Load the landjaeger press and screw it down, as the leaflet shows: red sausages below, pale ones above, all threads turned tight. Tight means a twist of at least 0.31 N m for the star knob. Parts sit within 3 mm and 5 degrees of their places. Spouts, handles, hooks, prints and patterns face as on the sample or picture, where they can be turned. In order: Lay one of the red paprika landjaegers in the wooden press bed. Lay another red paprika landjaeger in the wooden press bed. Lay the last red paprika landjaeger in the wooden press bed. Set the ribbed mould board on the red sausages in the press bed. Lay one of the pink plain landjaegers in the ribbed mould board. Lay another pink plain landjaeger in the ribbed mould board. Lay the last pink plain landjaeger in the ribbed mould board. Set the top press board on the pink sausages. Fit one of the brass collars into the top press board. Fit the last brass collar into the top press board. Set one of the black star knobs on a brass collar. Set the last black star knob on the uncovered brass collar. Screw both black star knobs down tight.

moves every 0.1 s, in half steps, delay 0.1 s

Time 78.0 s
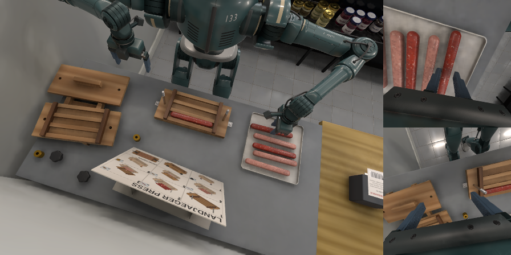C569 R452661370501600499596499472110e396619420 L600702323500600500527500596031e656634372

L500506500
hold
hold
hold
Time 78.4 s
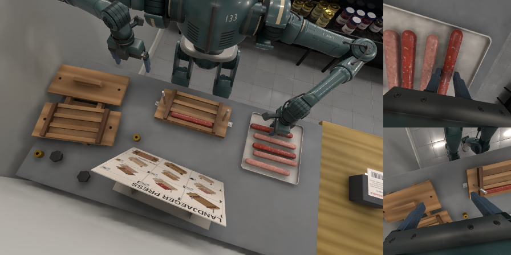C569 R452661370501600499596499472110e396619420 L600704323500600500527500596031e656634371

L500498500500500500497
hold
L500500500
L500500500500500500497
hold
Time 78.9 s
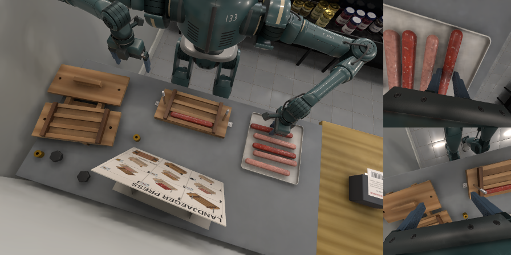C569 R452661370501600499596499472110e396619420 L600704323500600500527500596025e656634371

L500500500500500500497
hold
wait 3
L500470500
L495440502
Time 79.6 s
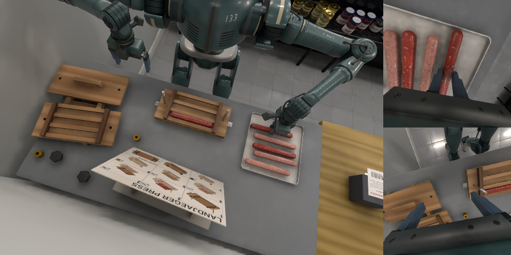C569 R452661370501600500596499472110e396619420 L600702323500600500527500596023e656634372

L475420506
L455416511e487478476
L435420515e478470458
L422428518
